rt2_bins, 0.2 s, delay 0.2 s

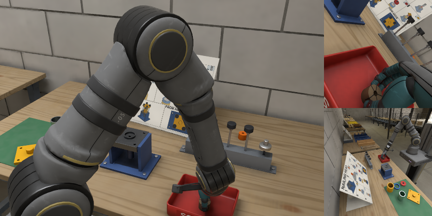R 398 -156 24, 0 0 -100, 98 22 0, 25, tips 12 19 105, 20 57 105, 5 57 105. Base. Camera -174 -268 605, 82 33 -47, 38 -92 0

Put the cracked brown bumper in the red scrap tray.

0 128 128 138 128 128 128 134 128 124 128 128 132 128 128 132 128 128 128 128
